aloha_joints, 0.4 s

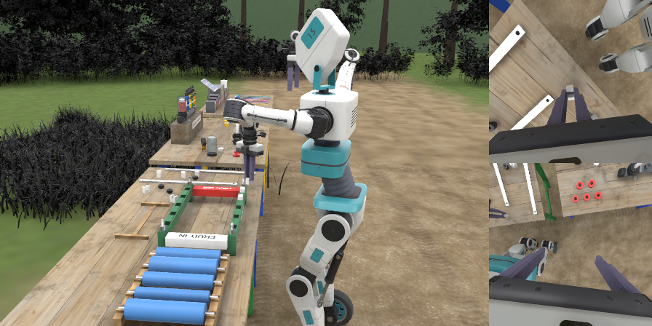R joints 8 130 19 96 -45 108 -162, 310 -403 427, 0 0 -100, 0 -100 0, 128. L joints 100 20 -113 109 93 -69 -22, 384 52 52, 0 0 -100, -95 31 0, 17. Torso joints 368. Base. Camera -284 1879 721, 34 -89 -29, -93 -36 1
[1.748, 0.350, -1.966, 1.894, 1.631, -1.203, -0.388, 0.13, 0.148, 2.271, 0.329, 1.674, -0.780, 1.892, -2.836, 1.00, 0.368, 0.000, 0.000, 0.000]

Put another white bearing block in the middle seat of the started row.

[1.909, 0.493, -1.874, 2.008, 1.786, -1.321, -0.400, 0.00, 0.147, 2.272, 0.329, 1.674, -0.780, 1.892, -2.835, 1.00, 0.368, 0.000, 0.000, 0.000]
